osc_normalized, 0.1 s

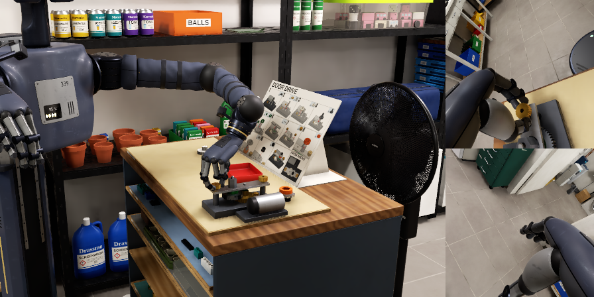R 454 -353 306, 0 0 -100, 100 0 0, 96, tips 15 -12 123, 21 106 124, 4 106 125, -13 107 122, -28 104 102. L 514 181 94, -1 1 -100, 29 96 1, 18, tips 14 -29 124, 24 -62 126, 6 -62 125, -10 -41 58, -22 -41 52. Base. Camera 1283 -882 590, -55 78 -29, 82 58 0

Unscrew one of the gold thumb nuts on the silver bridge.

[0.000, 0.000, 0.000, 0.000, 0.000, 0.000, -1.00, 0.000, 0.000, 0.000, 0.000, 0.000, 0.000, 0.000, 0.000, 0.000, 0.000, 0.000, 0.000, 0.000, 0.000, 0.000, 0.000, 0.000, 0.000, 0.000, 0.002, 0.274, 0.94, 0.000, 0.000, 0.000, 0.000, 0.000, 0.000, 0.000, 0.000, 0.000, -0.003, -0.005, -0.007, 0.000, 0.000, 0.000, 0.000, 0.000, 0.000]
